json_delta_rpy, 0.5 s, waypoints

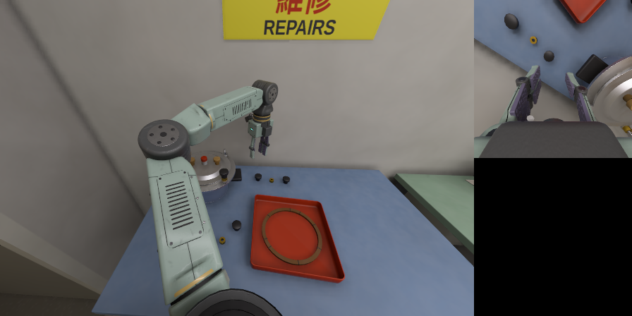R 788 -119 166, 0 1 -100, -53 85 1, 46. Base. Camera 242 -4 561, 79 -4 -61, -5 -100 0

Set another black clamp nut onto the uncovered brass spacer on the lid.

{"arm": {"position": {"x": -1.6, "y": -14.6, "z": -103.1}, "rotation": {"roll": -0.4, "pitch": -0.3, "yaw": -4.5}}, "base": {"forward": -0.1, "left": 0.0, "turn_left": 0.0}}
